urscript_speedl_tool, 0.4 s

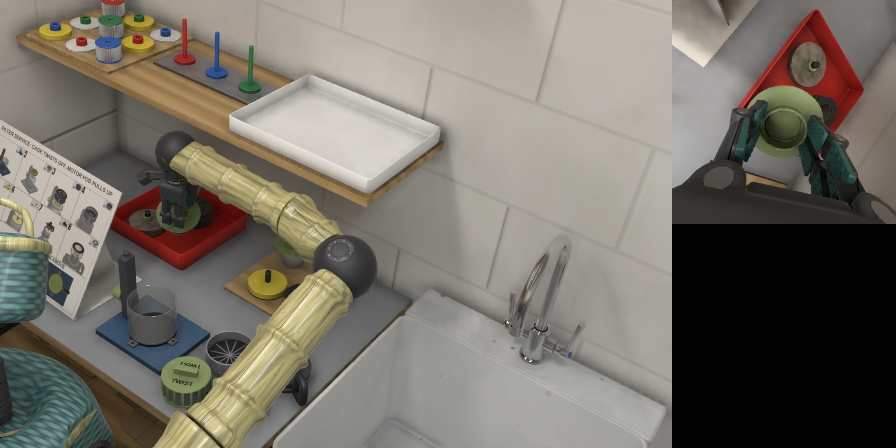R -257 1117 1566, -6 92 40, 22 -38 90, 53. Base. Camera 1261, 6 58 81, 100 -10 0

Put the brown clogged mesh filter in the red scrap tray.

speedl(in_tool([0.020, 0.040, 0.105, 0.64, -0.25, 0.00]), a=5)
rq_move(148)
set_base([0.000, 0.000, 0.000])
